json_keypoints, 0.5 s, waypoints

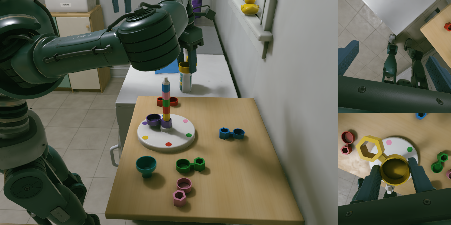R 461 -244 243, 16 1 -99, 8 -100 0, 45. L 447 185 312, 0 0 -100, 0 -100 0, 110. Base. Camera 26 -864 573, 43 72 -55, 86 -52 0
{"right": {"points": [442.6, -245.8, 361.1, 458.8, -211.9, 242.6, 464.0, -276.4, 242.6]}, "left": {"points": [446.7, 184.8, 431.7, 446.7, 119.7, 311.8, 446.7, 249.7, 311.7]}, "base": [0.0, 0.0, 0.000]}

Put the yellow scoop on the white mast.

{"right": {"points": [348.7, -217.4, 371.1, 377.1, -200.6, 252.5, 352.6, -249.7, 252.4]}, "left": {"points": [446.4, 185.0, 431.2, 446.5, 120.0, 311.2, 446.4, 250.0, 311.2]}}
